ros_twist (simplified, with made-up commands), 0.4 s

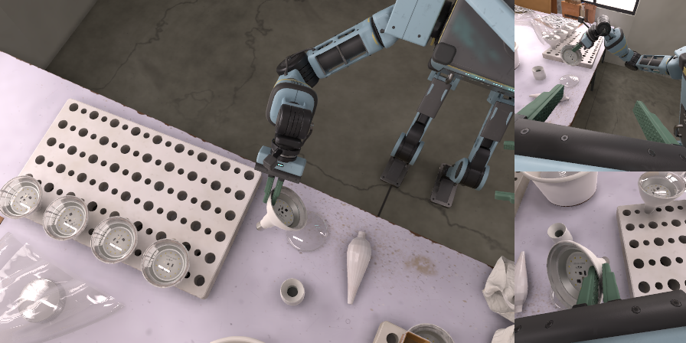R 636 -386 165, 70 2 -72, 14 -98 11, 8. L 413 58 319, 13 -92 -37, -99 -12 -5, 110. Camera 937 -174 1257, -30 -23 -93, -45 89 -8

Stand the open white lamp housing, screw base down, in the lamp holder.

right_twist: {linear: {x: 0.077, y: 0.057, z: 0.031}, angular: {x: 0.53, y: 0.26, z: -0.45}}
right_gripper: {position: 0.000}
left_twist: {linear: {x: 0.000, y: 0.000, z: 0.000}, angular: {x: 0.00, y: 0.00, z: 0.00}}
left_gripper: {position: 0.110}
